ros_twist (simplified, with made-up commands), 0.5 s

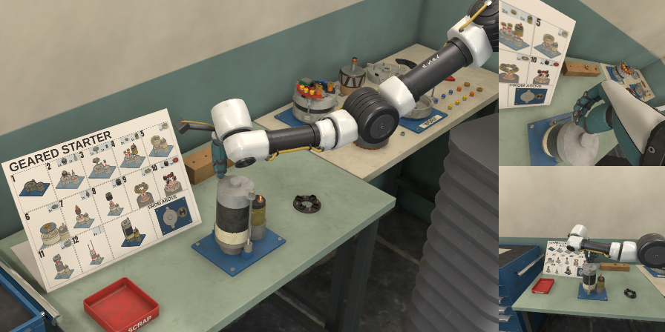R 552 -399 207, -1 0 -100, -44 -90 0, 3, tips 15 37 124, 25 56 126, 7 54 126, -10 41 59, -21 40 54. Base. Camera 1197 760 1107, -44 -71 -56, -86 50 5

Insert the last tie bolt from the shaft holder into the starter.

twist: {linear: {x: -0.001, y: -0.002, z: 0.001}, angular: {x: 0.01, y: 0.00, z: 0.95}}
gripper: {position: 0.017}
thumb: {thumb_x: 0.000, thumb_y: -0.010, thumb_z: 0.000}
index: {index_x: 0.000, index_y: 0.016, index_z: 0.000}
middle: {middle_x: 0.000, middle_y: 0.017, middle_z: 0.000}
ring: {ring_x: 0.000, ring_y: -0.003, ring_z: 0.006}
little: {little_x: 0.001, little_y: -0.002, little_z: 0.002}
cmd_vel: {linear: {x: 0.000, y: 0.000}, angular: {z: 0.000}}
